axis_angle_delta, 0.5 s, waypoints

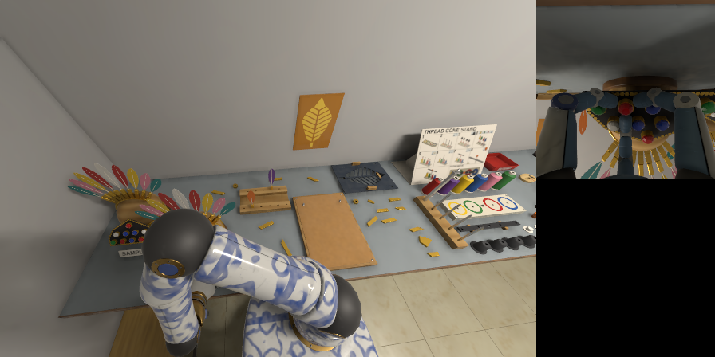R 245 341 891, 79 0 -62, 31 86 40, 25, tips 0 -20 132, 18 9 132, -18 10 132. Base. Camera 18 143 1608, 67 -7 -74, -11 -99 0

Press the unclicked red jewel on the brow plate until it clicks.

position: -1.2 0.0 1.0; rotation: 0.28 0.37 0.89 0.2; gripper: 2.5; thumb: 0.0 0.0 0.0; index: 0.0 0.1 0.0; middle: -0.1 0.0 0.0
base: 0.0 0.0 0.0
